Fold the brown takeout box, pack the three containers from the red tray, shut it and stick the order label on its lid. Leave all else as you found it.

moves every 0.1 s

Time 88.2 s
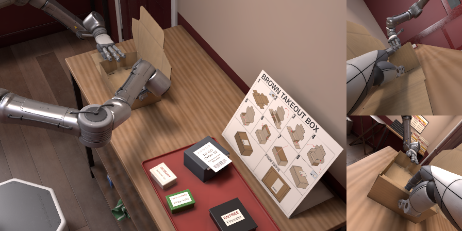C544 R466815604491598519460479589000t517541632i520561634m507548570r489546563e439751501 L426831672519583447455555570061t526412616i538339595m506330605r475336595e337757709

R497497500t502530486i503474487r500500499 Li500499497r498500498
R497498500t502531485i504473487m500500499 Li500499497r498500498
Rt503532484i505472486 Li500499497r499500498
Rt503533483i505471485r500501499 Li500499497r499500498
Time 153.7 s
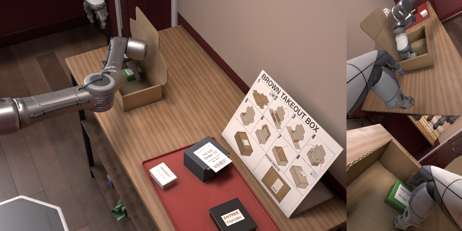C544 R455823651513599506459500591051t511505634i516596635m506547580r489544571e437756543 L416789694504600496423506564038t512487634i516412636m506453580r489456571e319713691

hold
R499494498
R499489498
R499481498
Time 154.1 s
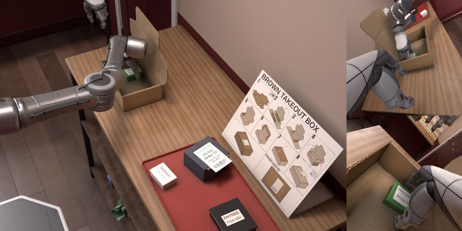C544 R455822651513599506459500591051t511505634i516596635m506547580r489544571e437755543 L416789694504600496423506564038t512487634i516412636m506453580r489456571e319713691

R499475497
R498466496e505481499
R497459493499500501500t500499500i500501500e506475497
R496453482496499507500t499496500i500505500e507475492
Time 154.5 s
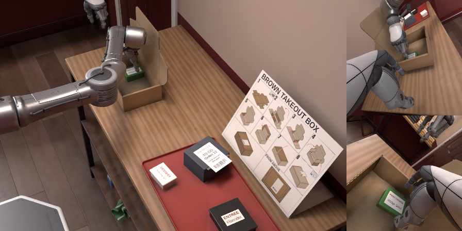C544 R455807649512599505459500591051t511505634i516597635m506547580r489544571e440747540 L416789694504600496423506564038t512487634i516412636m506453580r489456571e319713691

R495453469494498513500t499492500i500508500e510478486
R502465454495498511500t498490500i500510500
R511481442498498505500t499491500i500509499
R517491435499497502500
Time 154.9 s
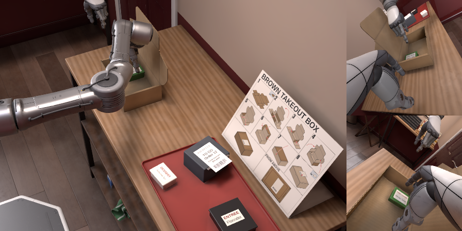C544 R456795630501600501456500590069t509493634i516609635m506547580r489544571e447740526 L416789694504600496423506564038t512487634i516412636m506453580r489456571e318714690

R518496433499497501500i500502500e516499444
R518496435e512499445
R518496436500498501500e509497446
R518499435499497501500
